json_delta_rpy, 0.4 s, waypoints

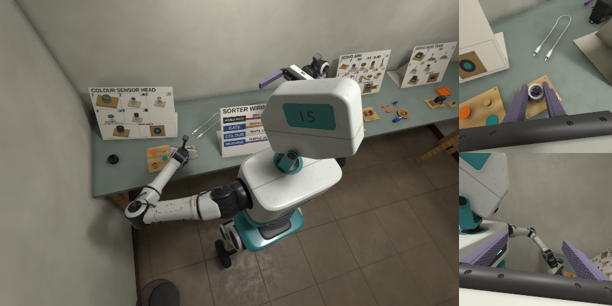R 328 -89 537, -21 98 -7, 98 20 -8, 128. L 505 231 55, 56 -31 -77, -49 -87 -1, 35. Base. Camera -141 393 1165, 41 -29 -86, -43 -90 10

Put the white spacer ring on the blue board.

{"left": {"position": {"x": -0.1, "y": 0.0, "z": -0.1}, "rotation": {"roll": 0.0, "pitch": 0.3, "yaw": 0.6}, "grip": 0.36}, "base": {"forward": -0.2, "left": -0.1, "turn_left": 0.0}}
